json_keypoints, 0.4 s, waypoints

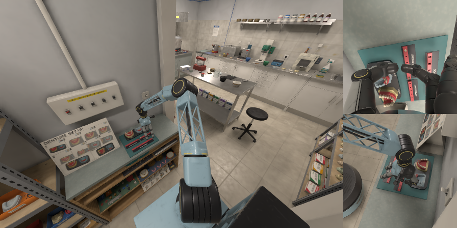R 800 -88 64, 2 -1 -100, -99 16 -2, 5, tips 0 -16 158, 30 120 161, 0 13 160, -30 123 158. Camera 10 155 915, 63 -44 -64, -57 -82 0
{"arm": {"points": [797.7, -87.1, 184.2, 812.7, -90.0, 64.5, 788.1, -86.1, 63.9], "thumb": [0.0, -15.5, 157.8], "index": [30.3, 119.8, 161.3], "middle": [0.0, 12.6, 159.7], "ring": [-30.3, 122.9, 158.4]}}

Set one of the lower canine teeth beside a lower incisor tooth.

{"arm": {"points": [782.3, -115.6, 155.4, 794.1, -115.0, 35.3, 769.5, -116.6, 35.5], "thumb": [0.0, -15.4, 157.8], "index": [30.3, 124.8, 156.8], "middle": [0.0, 13.0, 159.8], "ring": [-30.3, 124.5, 157.2]}}
